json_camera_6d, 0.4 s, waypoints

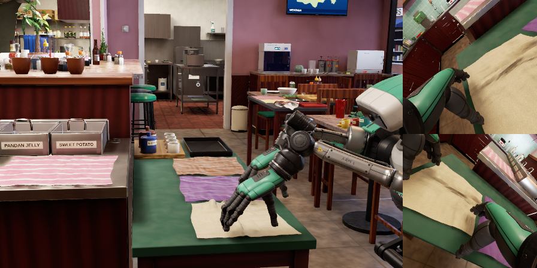R 176 168 1289, 0 99 14, -99 1 -12, 96, tips 15 -12 123, 21 106 124, 4 106 125, -13 107 122, -28 102 103. L 113 207 1082, -5 97 22, 99 2 14, 96, tips 15 13 123, 21 -106 124, 4 -106 125, -13 -107 122, -28 -104 102. Base. Camera 432, 2 -98 -18
{"right": {"position": [0.176, 0.168, 1.289], "rotation": [0.123, 0.144, -0.982, -0.992, 0.013, -0.122], "gripper": 0.096, "thumb": [0.015, -0.012, 0.123], "index": [0.021, 0.106, 0.124], "middle": [0.004, 0.106, 0.125], "ring": [-0.013, 0.107, 0.122], "little": [-0.028, 0.102, 0.103]}, "left": {"position": [0.113, 0.207, 1.082], "rotation": [-0.133, -0.230, 0.964, 0.990, 0.017, 0.141], "gripper": 0.096, "thumb": [0.015, 0.013, 0.123], "index": [0.021, -0.106, 0.124], "middle": [0.004, -0.106, 0.125], "ring": [-0.013, -0.107, 0.122], "little": [-0.028, -0.104, 0.102]}, "base": [0.000, 0.000, 0.000]}

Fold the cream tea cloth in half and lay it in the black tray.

{"right": {"position": [0.197, 0.181, 1.293], "rotation": [0.123, 0.165, -0.979, -0.992, 0.023, -0.121], "gripper": 0.096, "thumb": [0.015, -0.012, 0.123], "index": [0.021, 0.106, 0.124], "middle": [0.004, 0.107, 0.125], "ring": [-0.012, 0.107, 0.121], "little": [-0.028, 0.104, 0.103]}, "left": {"position": [0.113, 0.208, 1.083], "rotation": [-0.133, -0.229, 0.964, 0.990, 0.017, 0.141], "gripper": 0.096, "thumb": [0.015, 0.013, 0.123], "index": [0.021, -0.106, 0.124], "middle": [0.004, -0.106, 0.125], "ring": [-0.013, -0.107, 0.121], "little": [-0.028, -0.104, 0.102]}, "base": [0.000, 0.000, 0.000]}
